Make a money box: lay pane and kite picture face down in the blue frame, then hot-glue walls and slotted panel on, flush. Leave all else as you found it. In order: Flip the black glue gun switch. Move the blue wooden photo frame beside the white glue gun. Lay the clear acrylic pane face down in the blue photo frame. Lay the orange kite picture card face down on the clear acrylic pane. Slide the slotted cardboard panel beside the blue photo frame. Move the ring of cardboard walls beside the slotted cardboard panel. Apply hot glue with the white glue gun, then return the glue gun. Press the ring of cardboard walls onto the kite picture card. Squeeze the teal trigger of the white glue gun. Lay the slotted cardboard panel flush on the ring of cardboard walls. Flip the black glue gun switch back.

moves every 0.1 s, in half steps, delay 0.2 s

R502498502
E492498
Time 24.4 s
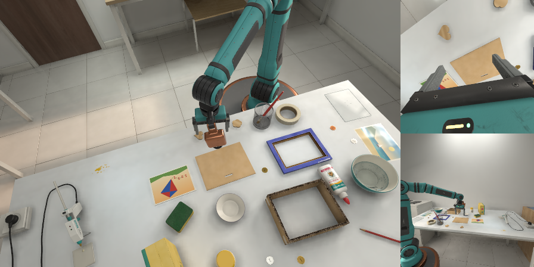C555 R489692382500600500600500506110

E475494
E460491
E461491
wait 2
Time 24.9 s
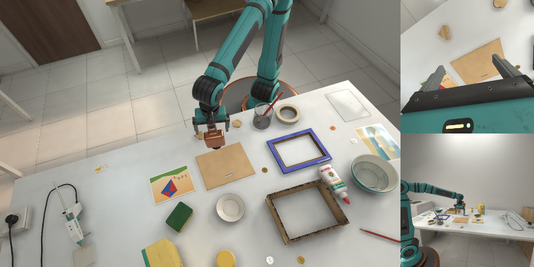C555 R489692382500600500600500506110

hold
hold
hold
hold
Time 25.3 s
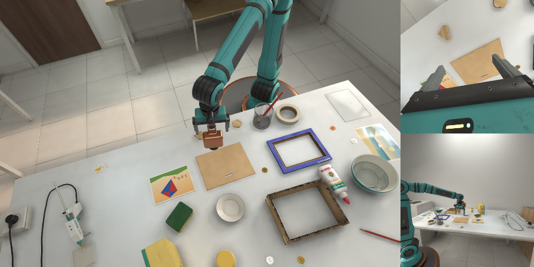C555 R489692382500600500600500506110

hold
R498466502498498500493
R494432504496496500480
R490396505494494500500
R485380507494494500485
R482370505494492500500
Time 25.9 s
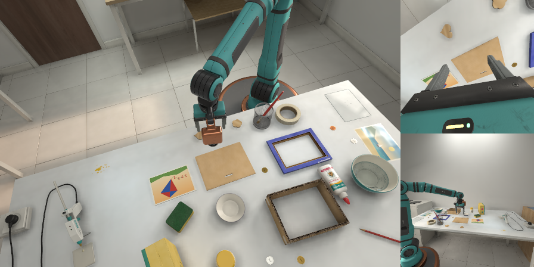C555 R488684382500600498600500507090

R479366506492492499482
R477364506490490499500
R475364509490490499480
R473366508490488499500
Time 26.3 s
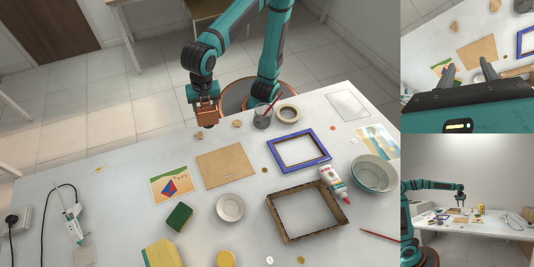C555 R484657383501600493599500513057

R470368508490488497478
R466370508488488498500
R466378510488486498484
R469394510490488498500
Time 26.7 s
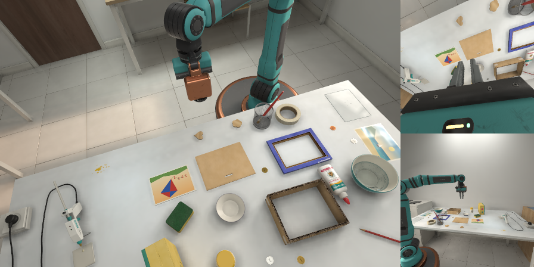C555 R478632384504599486598500521015

R475416508492490498500
R484452504494494498500
R493480504
hold
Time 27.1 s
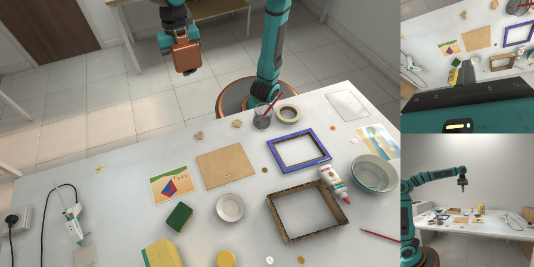C555 R473615385506598480596500528000

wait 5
R503496503
R505494504
hold
hold
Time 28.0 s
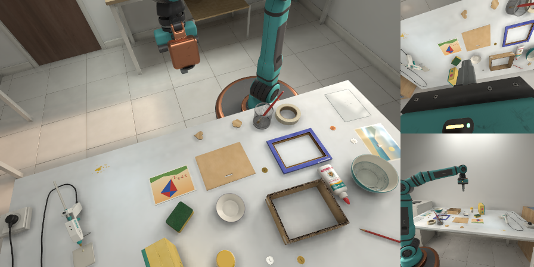C555 R473615385506598480596500528000

hold
B500499500
B501493500
B502480500
B503466500
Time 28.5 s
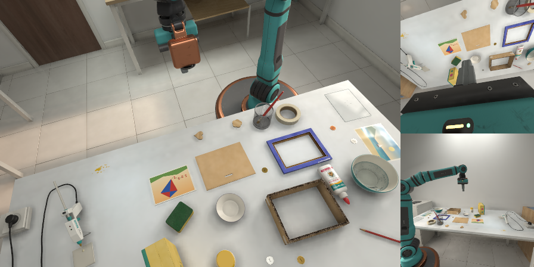C555 R473615385506598480596500528000

R495500503 B504454500
B505446500
B505440500
B505439500
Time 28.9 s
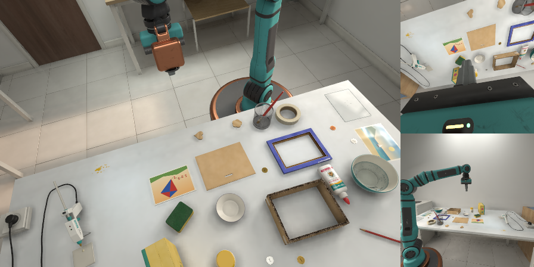C555 R457615383506598480596500528000

B505441500
B505447500
B504457499
B503469499
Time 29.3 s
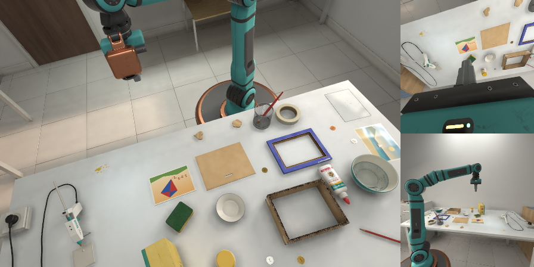C555 R431615379506598480596500528000

B502482500
hold
hold
hold
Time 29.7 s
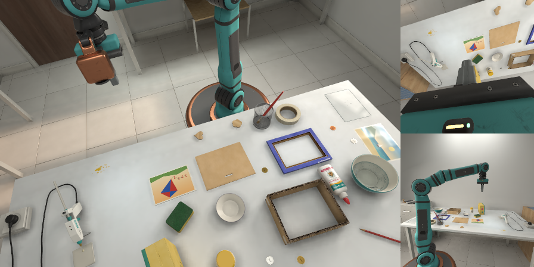C555 R419615378506598480596500528000

hold
hold
hold
hold
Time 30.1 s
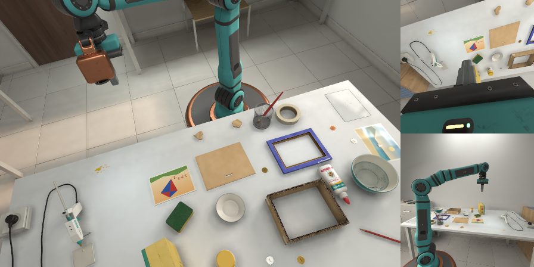C555 R420615378506598480596500528000

R487512486502510499500
R470530466503520497500
R447552442505530495500
R436564428507538495500
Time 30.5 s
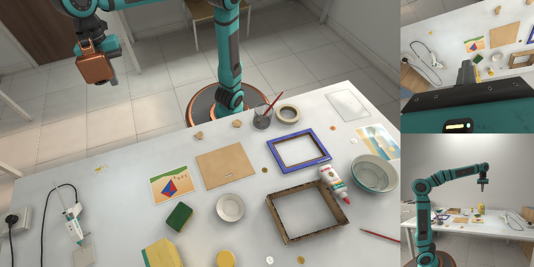C555 R418616376506598481597499524000

R431570421509542495500
R428574418509546495500
R427574418508546496500
R426574417508546498500
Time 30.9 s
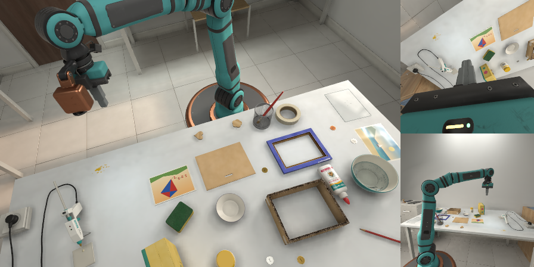C555 R406629362505599484600495499000

R427574417508544497500
R427574415507544496500
R426574415508546498500
R427574416508546499500
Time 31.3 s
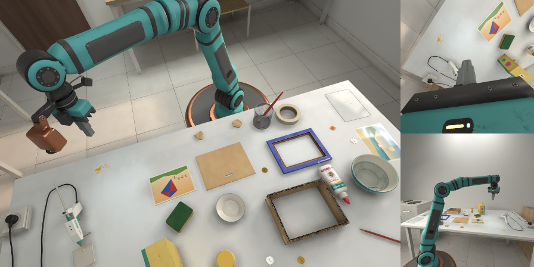C555 R391644346504599489595493469000

R427574417507546501500
R426574418507544501500
R427574416507544500500
R426574415506544501500
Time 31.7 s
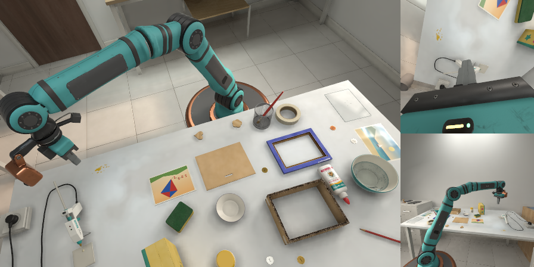C555 R377658329502600493581494441000

R427572417507544502500
R430568423506542503500
R442558435506536502500
R455544449503528502500
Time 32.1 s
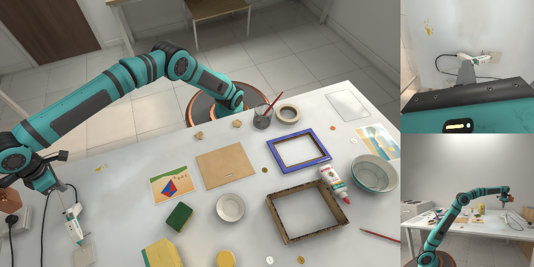C555 R362673313501600498560498420000

R475524473502516501500
R491508491
hold
R504496502499500502500
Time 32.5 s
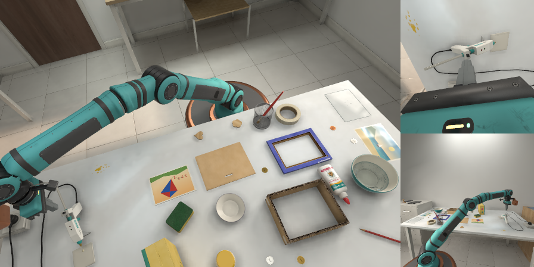C555 R354681304500600500546500411000

hold
hold
R501496503
hold
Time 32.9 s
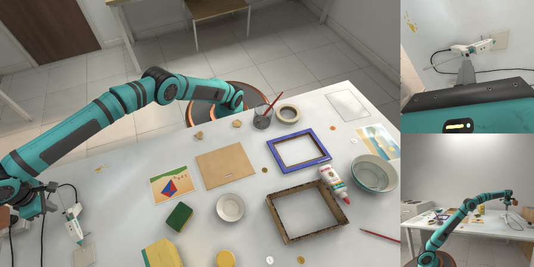C555 R354681304500600500546500411000

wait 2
R504506502
R504516502
R504530500500502500500
R504536500
R504536500500502500500
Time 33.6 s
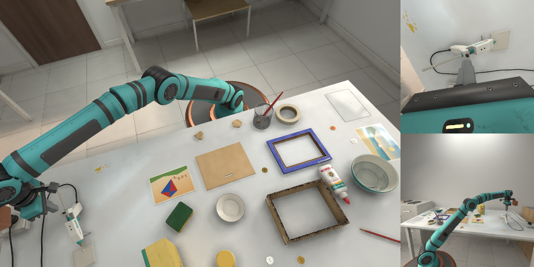C555 R355683304500600500546500411000

R504528502
R504518502
R504512502
R503506499
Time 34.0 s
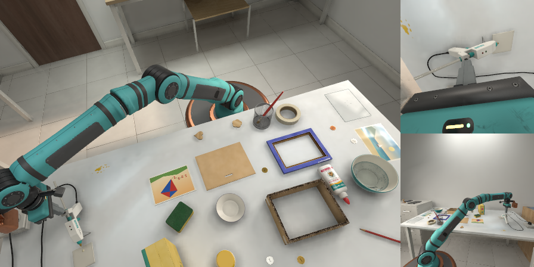C555 R355690303500600500545500411000

R504504497
R504502496
R506502496
R504502497
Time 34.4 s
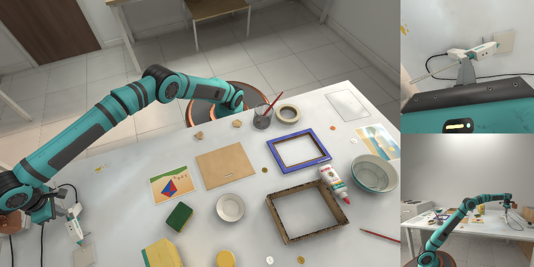C555 R355692303500600500545500411000

hold
hold
hold
R502482505
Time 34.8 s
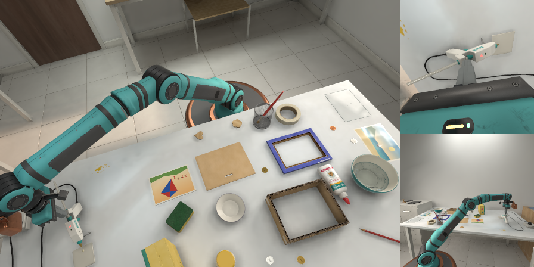C555 R356693302500600500545500411000

R504466511
R531460523
R563468534500502500500
R599482543
R617496548500504500510
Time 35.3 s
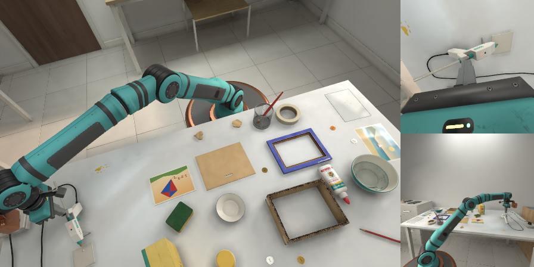C555 R359688305500600500545500411000

R625506549500504500506
R627508551500504500505
R627508550
R626508551500502500504
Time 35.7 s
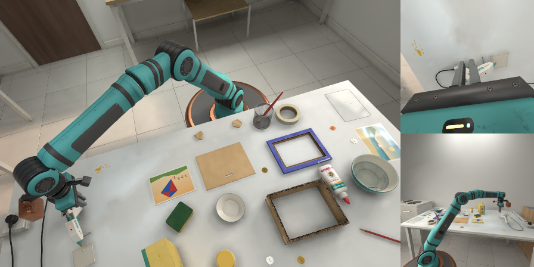C555 R380688313500600500543500410002

R628508551500504500500
R629508551500504500506
R628508552
R627508550500502500506
